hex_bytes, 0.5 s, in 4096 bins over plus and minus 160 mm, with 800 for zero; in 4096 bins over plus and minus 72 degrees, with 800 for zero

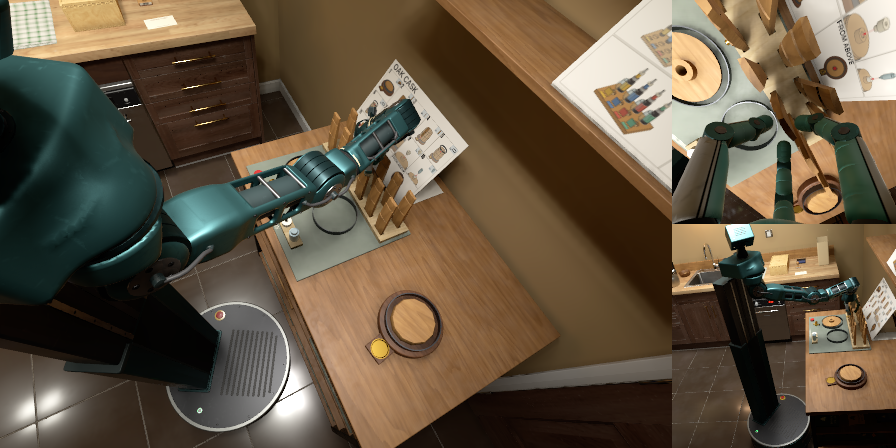R 184 733 627, 13 99 6, 83 -7 -56, 30, tips 0 -24 152, 20 12 152, -20 12 152. Base. Camera 925, 10 86 49, 99 -12 0

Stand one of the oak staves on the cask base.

7FB7FE846800800800CD780081E8027E67F07FF81D7F47FF800800800
